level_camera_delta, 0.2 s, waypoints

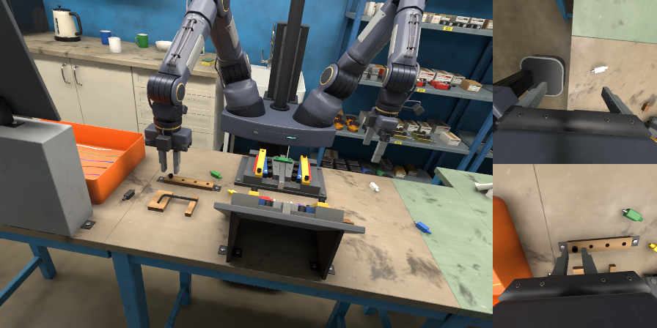R -170 441 657, 0 100 0, 99 0 -13, 25. L 436 385 775, -1 100 0, -14 0 -99, 108. Base. Camera 487, 5 52 85, 100 -10 0

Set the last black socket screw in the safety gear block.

R500516500 L500500500
